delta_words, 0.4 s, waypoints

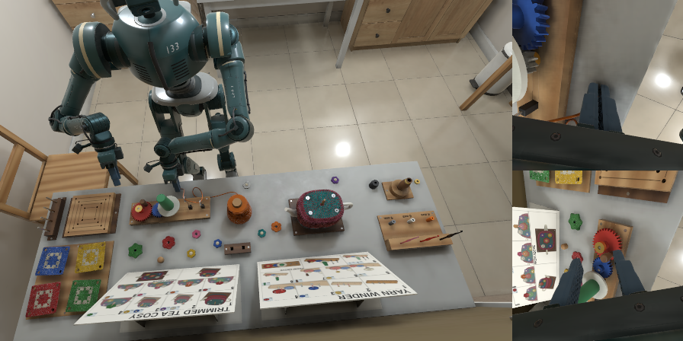R -519 858 392, 4 82 -57, -42 53 74, 40. L -355 1035 428, 3 90 -43, -8 43 90, 2. Base. Camera 1052, -2 90 44, 100 2 0

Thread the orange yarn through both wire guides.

L right 0 open 18 B500500500
